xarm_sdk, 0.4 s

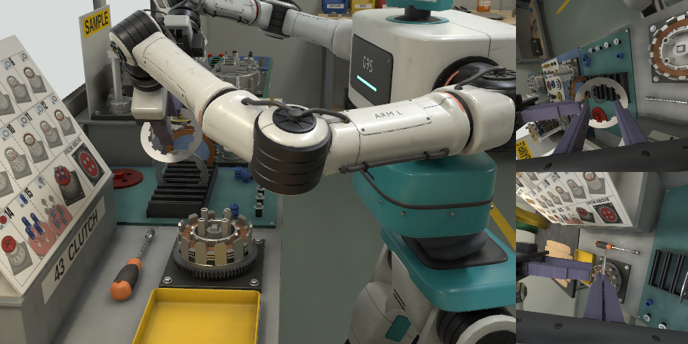R 470 -147 237, 14 69 -71, -14 -69 -71, 1. L 484 -83 223, -14 -69 -71, 14 70 -70, 47. Base. Camera 484 970 549, -14 -92 -37, -99 15 0
right.set_servo_cartesian([469.5, -147.5, 236.6, -135.0, 0.1, -11.6])
right.set_gripper_position(9)
left.set_servo_cartesian([483.8, -82.7, 223.0, -135.3, 0.1, 168.6])
left.set_gripper_position(311)
base.move(0.0, 0.0, 0.0)

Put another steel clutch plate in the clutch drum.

right.set_servo_cartesian([469.4, -147.5, 236.6, -135.1, 0.2, -11.6])
right.set_gripper_position(0)
left.set_servo_cartesian([480.3, -98.4, 208.0, -134.9, -0.2, 168.6])
